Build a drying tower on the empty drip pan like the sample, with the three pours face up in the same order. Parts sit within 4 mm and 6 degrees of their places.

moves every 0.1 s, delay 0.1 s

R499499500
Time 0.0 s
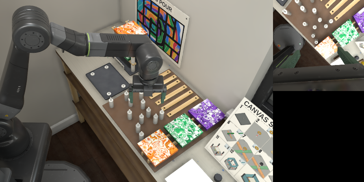C551 R510718410500600500600500500110e425622403

R499500500
Re503497501
R499500500e505493501
Re506490502
Re507488502
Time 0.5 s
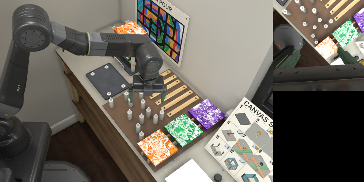C551 R510718410500600500600500500110e426620403

Re507487502
Re507488502
Re506490502
R499499500e505492501
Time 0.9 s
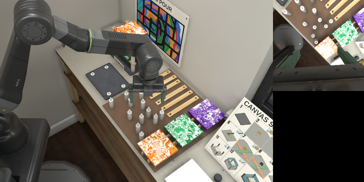C551 R510718410500600500600500500110e429614404

R499498500e504495501
hold
hold
hold
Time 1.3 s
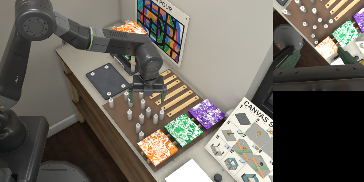C551 R510718410500600500600500500110e430613404

R499499500
hold
B501500500
B508496500
B520491500
B534485501
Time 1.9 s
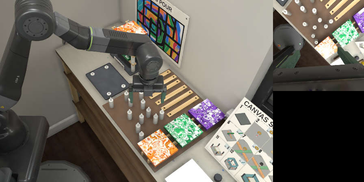C551 R511717412500600500600500500110e431613408

B545480501
B550478501
B549478501
B543480501
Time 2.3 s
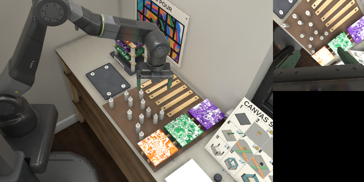C551 R520718433500600500600500500110e441613429

B533485501
B520491500
hold
hold
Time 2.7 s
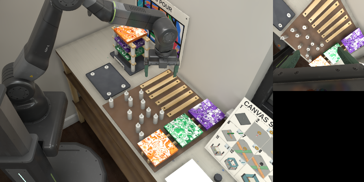C551 R526718446500600500600500500110e445612439

hold
hold
hold
hold
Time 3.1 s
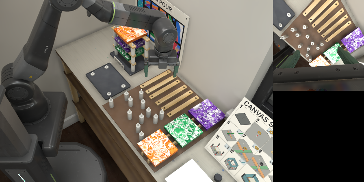C551 R525718445500600500600500500110e445613438

hold
R489508501500499500460
R479517502500498500460
R471527503500498500460
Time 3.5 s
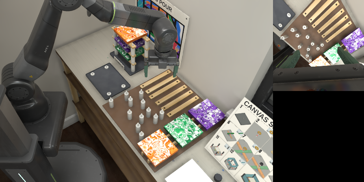C551 R522720446499600500600501501110e444612439

R466534504500497500500
R464538505500497499460
R463538504500497499466
R463538504500497500500
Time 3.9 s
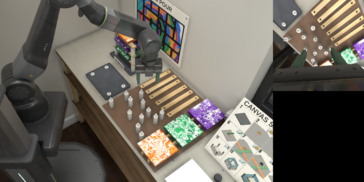C551 R508736447500600500600500505051e442612442

R466535504500497500500
R473527503500497500500
R481518502
R491509500
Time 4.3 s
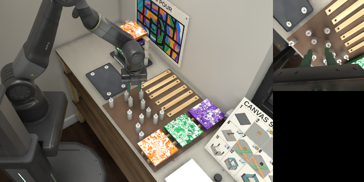C551 R495750449500600500600500510036e444614446

R497502500
hold
hold
hold
hold
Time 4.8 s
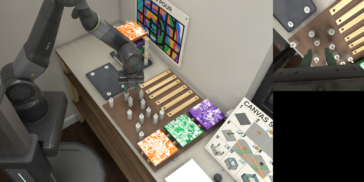C551 R494751449500600500600500510036e444614446

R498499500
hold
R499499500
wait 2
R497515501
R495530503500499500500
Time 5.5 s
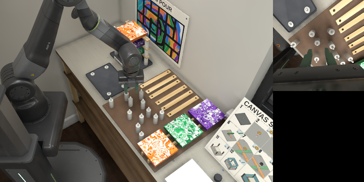C551 R493752449500600500600500510036e445615447

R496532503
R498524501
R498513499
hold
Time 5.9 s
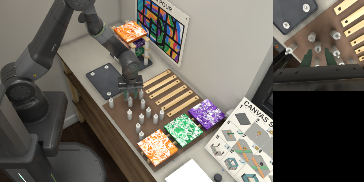C551 R492764450500600500599500511036e452622450

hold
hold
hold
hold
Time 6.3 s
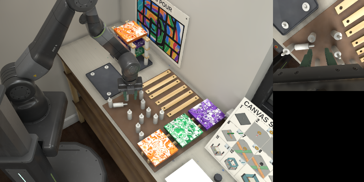C551 R492764450500600500599500511036e452622450

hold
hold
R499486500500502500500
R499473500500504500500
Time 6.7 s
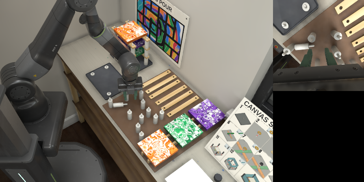C551 R492764450500600500599500510036e451620450

R497475499499509501500
R496485499498515502500
R497490500497517502500
R497492500497518502500
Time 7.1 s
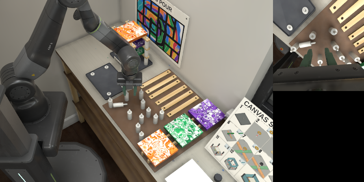C551 R491755449498600498600502493036e446616448

R496495499498518502500
R495497499498517502500
R495498499497517502500
R495500499497517503500
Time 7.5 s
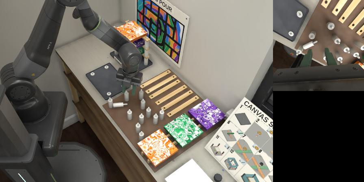C551 R490753449494600495594504467036e445615448

R495503499498518503500
R495504499498518502500
R495505500497517502500
R495506500497517502500
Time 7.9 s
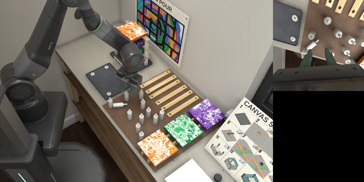C551 R488754449489599494581506442036e447617449

R495506500498517502500
R495505499498517502500
R495505499497517502500
R495506500497518502500
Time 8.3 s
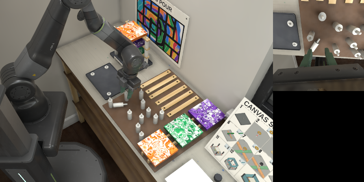C551 R486757449484598493563505423036e449619450

R495506500498518502500
R495506499498517502500
R495505500498517502500
R495505500497517502500
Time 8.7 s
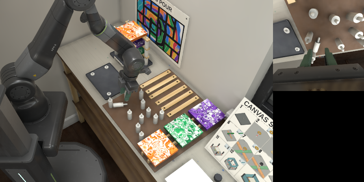C551 R484760449479598495540504408036e452621450

R495505500497516502500
R495505500498515502500
R496504500499512501500
R498502500499507500500
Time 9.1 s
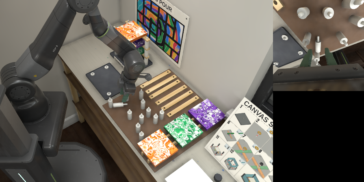C551 R483762449475597497517501401036e454623450

R498501500500503500500
R498500500500501500500
hold
hold
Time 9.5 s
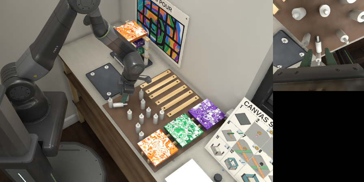C551 R482763449475597497512500401036e454623450

R497510500
R494520500
R492526500
R492526499
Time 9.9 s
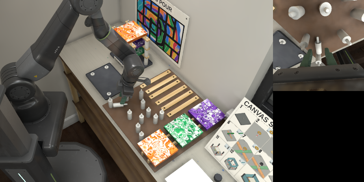C551 R481769449474597497512500401036e458628452

R493521499500500500500
R495514499
R497507500
R498501500
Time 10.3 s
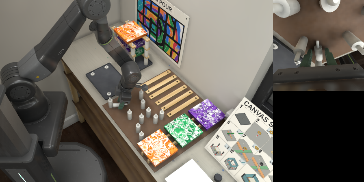C551 R478777448474597497512500401036e462633454

hold
hold
R500484500
R500469500
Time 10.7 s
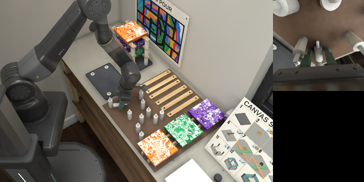C551 R478776448474597497512500401036e460631453

R500462501501496498500
R502464503502492496500
R505472506502488494500
R507482508502486493500
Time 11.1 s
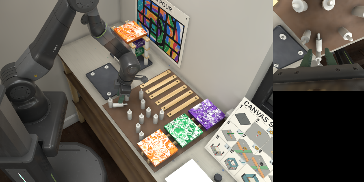C551 R479761449479598497520501402036e449619450

R509488510503485493500
R510490512503485493500
R510493512503485492500
R509498512503485492500
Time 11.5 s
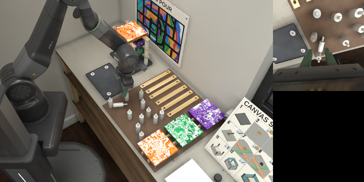C551 R484756454490600498542502409036e444616451

R507508510502487493500
R506517508502489495500
R503520505501494497500
R501518501
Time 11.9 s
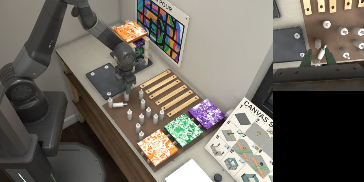C551 R487760458499600500558500419036e447619455

R499511499
hold
hold
hold
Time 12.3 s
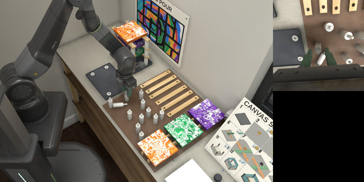C551 R487764458500600500558500419036e449621456

R498510501
R498519501
R499519501
R499513500
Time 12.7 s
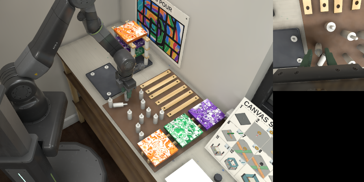C551 R487770459500600500558500419036e453626459

R499506499
hold
hold
hold
